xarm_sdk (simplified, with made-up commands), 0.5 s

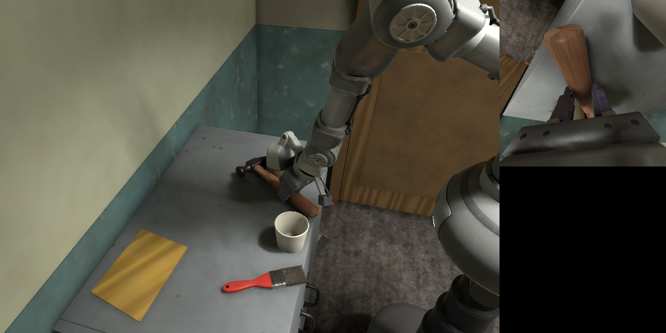R 508 52 929, 38 -19 -91, 43 90 -1, 34. Camera 267 721 1605, 36 -68 -64, -89 -45 -3
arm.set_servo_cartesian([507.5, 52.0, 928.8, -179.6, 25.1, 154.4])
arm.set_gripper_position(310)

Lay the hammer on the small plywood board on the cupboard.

arm.set_servo_cartesian([522.5, 73.7, 950.3, -179.5, 25.7, 172.9])
arm.set_gripper_position(219)
